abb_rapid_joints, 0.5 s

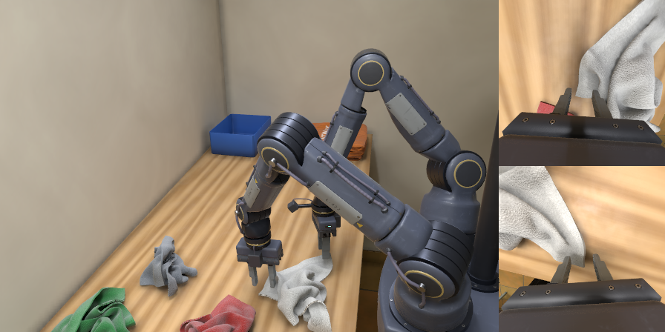R joints -31 49 -22 119 1 21 -17, 371 -99 40, -4 5 -100, 52 -85 -7, 42. L joints -9 55 3 95 -31 43 -44, 470 95 38, -8 -1 -100, -99 -15 8, 39. Torso joints 531. Base. Camera 29 935 809, 44 -80 -41, -89 -46 -5
T_ROB_R: MoveAbsJ [-30.8,48.7,-21.7,118.9,0.9,21.0,-16.8], vmax, fine, tool0;
T_ROB_R: g_MoveTo 42.0;
T_ROB_L: MoveAbsJ [-9.1,54.6,2.8,95.2,-31.0,42.9,-44.2], vmax, fine, tool0;
T_ROB_L: g_MoveTo 39.0;
Set_torso [530.8];
Set_base [0.0,0.0,0.0];

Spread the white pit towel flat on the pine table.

T_ROB_R: MoveAbsJ [-28.4,52.9,-20.4,118.1,1.1,17.2,-17.3], vmax, fine, tool0;
T_ROB_L: MoveAbsJ [-8.8,57.6,1.9,94.9,-32.0,40.1,-43.6], vmax, fine, tool0;
Set_base [-0.1,0.2,0.0];
